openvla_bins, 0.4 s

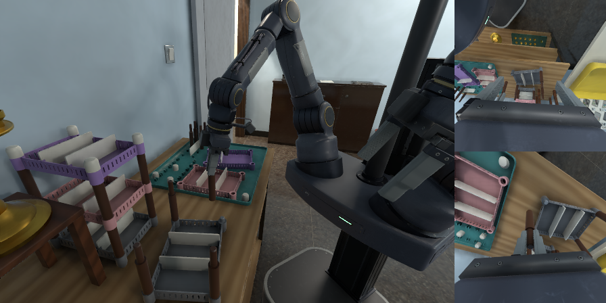R -49 52 631, -21 90 38, 25 43 -87, 13. L 236 27 335, -40 77 50, -29 42 -86, 110. Base. Camera 1273, 0 -90 -43

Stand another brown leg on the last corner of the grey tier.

150 154 102 127 127 128 0 128 128 128 128 128 128 255 128 128 128
